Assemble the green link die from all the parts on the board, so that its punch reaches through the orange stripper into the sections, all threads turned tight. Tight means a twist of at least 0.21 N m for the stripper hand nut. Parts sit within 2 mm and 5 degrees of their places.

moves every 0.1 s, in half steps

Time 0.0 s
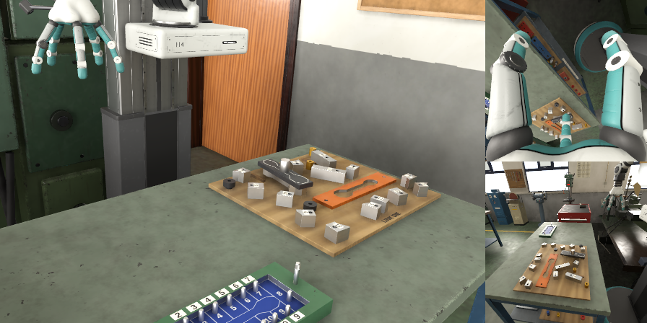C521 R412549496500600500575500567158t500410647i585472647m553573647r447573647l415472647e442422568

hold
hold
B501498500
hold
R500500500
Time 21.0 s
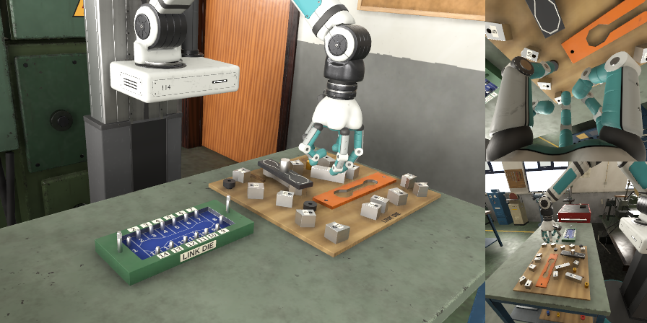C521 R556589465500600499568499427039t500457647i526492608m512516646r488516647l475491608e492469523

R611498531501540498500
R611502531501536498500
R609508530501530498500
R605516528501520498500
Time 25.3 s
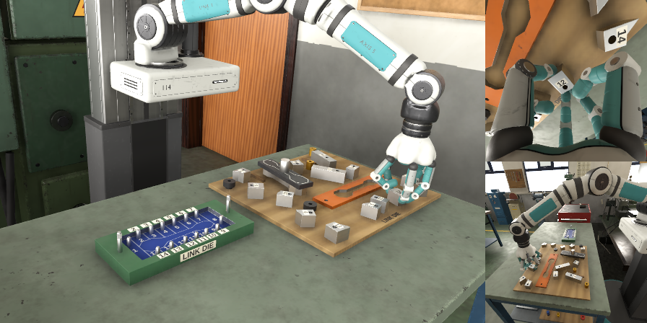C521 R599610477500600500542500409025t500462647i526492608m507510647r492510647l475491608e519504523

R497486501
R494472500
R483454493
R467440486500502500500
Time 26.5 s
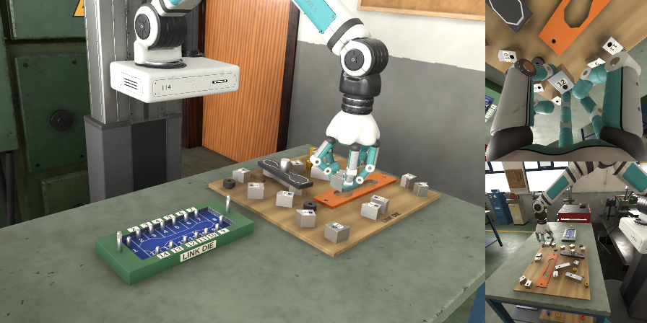C521 R557594456501600500553500415025t500462647i526492608m507509647r493509646l475491608e495476517

R387496449499484502500
R390498448500484500500
R390498448500484500500
R389498450499486502500
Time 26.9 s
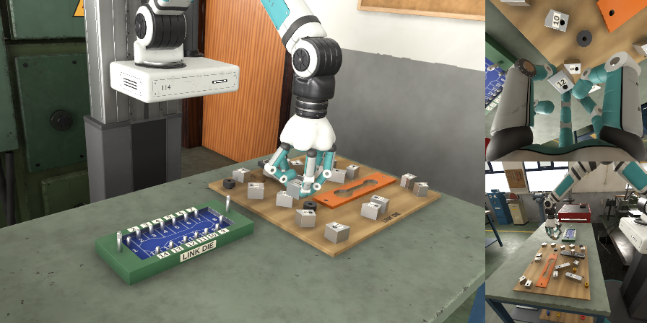C521 R533594445501600500563499423025t500462647i526492608m507509647r493509646l475491608e484472512

R389496450499486502500
R390496448499486502500
R390498448500490500500
R391502450500492500500
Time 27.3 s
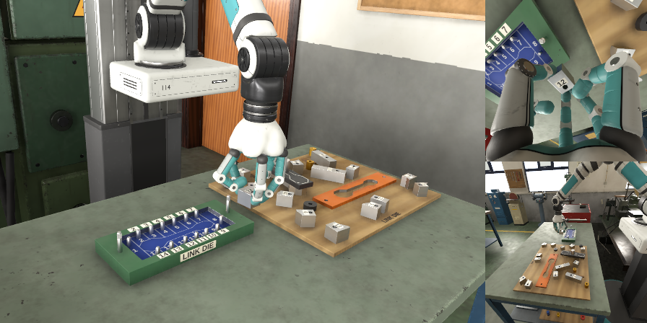C521 R508594433501600500571499429025t500462647i526492608m507509647r493509646l475491608e473470507

R393506451499498502500
R396510453499506502500
R413516459499510502500
R437522469499510502500
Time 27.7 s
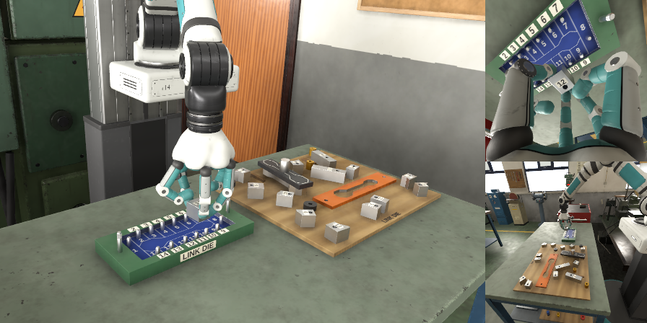C521 R486597422501600500569500428025t500462647i526492608m507509647r493509646l475491608e464473501

R463524485
R485518494500502500500
R497508501
R498500504
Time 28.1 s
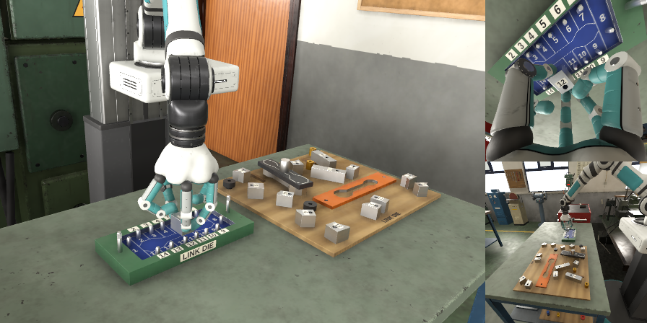C521 R481602420500600500567500426025t500462647i526492608m507509647r493509646l475491608e462476498

hold
hold
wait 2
R501498503
R503498503
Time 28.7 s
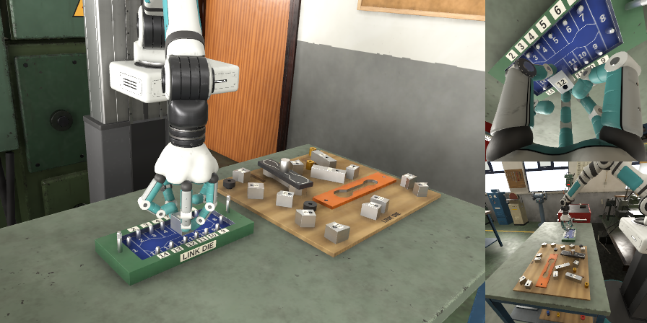C521 R481602420500600500567500426025t500462647i526492608m507509647r493509646l475491608e462476498

hold
R499496502
hold
hold
R497498501501500498500
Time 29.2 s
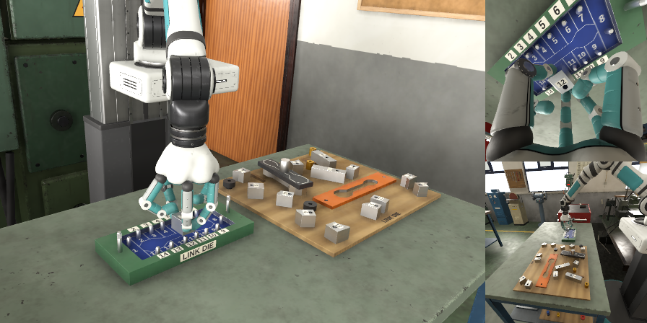C521 R482602420500600500567500426025t500462647i526492608m507509647r493509646l475491608e462476498

R496502498503500497500
R496506498505500498500
R497510501
R499510502
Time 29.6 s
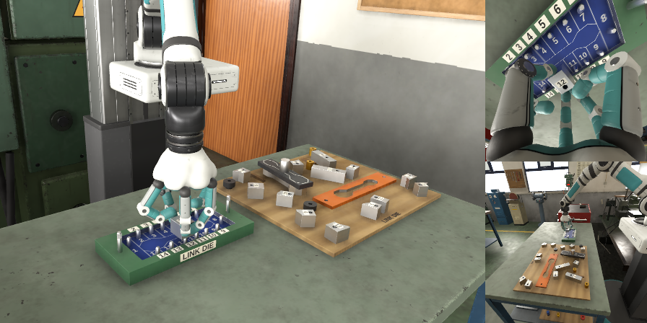C521 R481604420502600503567501426025t500462647i526492608m507509647r493509646l475491608e462478496

R499506502
R499506502
R499506502
R499506502
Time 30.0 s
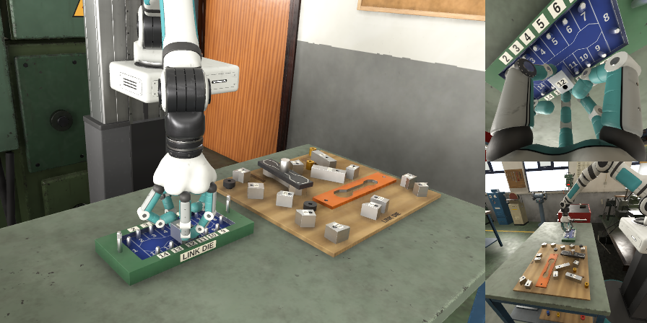C521 R481606420502600503567501426025t500462647i526492608m507509647r493509646l475491608e462479495

R499508502
R499508502
R499506502
R499504502
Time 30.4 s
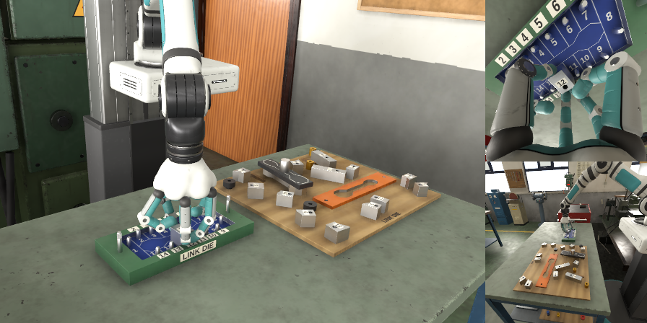C521 R481608420502600503567501426025t500462647i526492608m507509647r493509646l475491608e462480495

hold
hold
Rt500492500m505506500r495506500
Rt500486500
